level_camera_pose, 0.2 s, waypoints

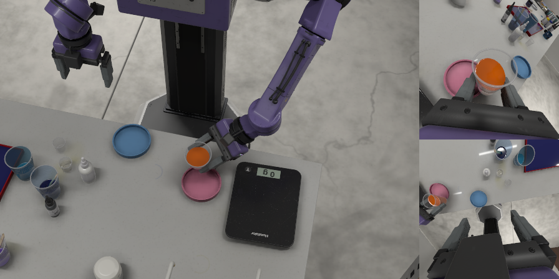R -275 1059 856, 0 100 0, -97 0 23, 94. L -19 1294 779, -75 63 -18, -45 -30 84, 53. Camera 1359, 0 84 54, 100 -1 0
R431765464500600500403500523094 L495824445425563482455470584053

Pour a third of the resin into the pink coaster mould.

L496824447424564485456468584051
